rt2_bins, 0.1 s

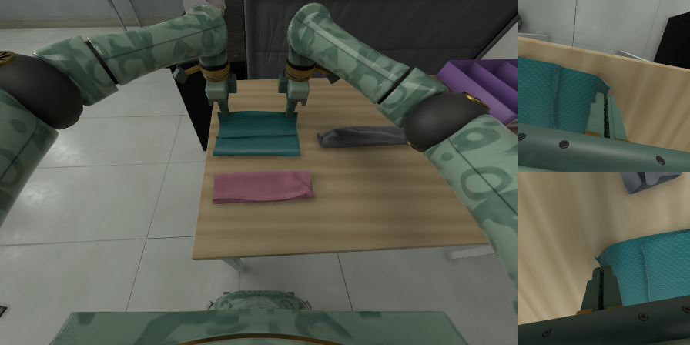R 666 -95 48, 9 2 -100, -100 0 -9, 3. L 668 102 48, 10 0 -99, 99 1 10, 3. Base. Head 0 57. Camera 221 0 399, 54 0 -84, 0 -100 0

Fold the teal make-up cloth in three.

0 119 127 134 128 116 128 242 119 128 134 128 116 128 242 128 128 128 128 128
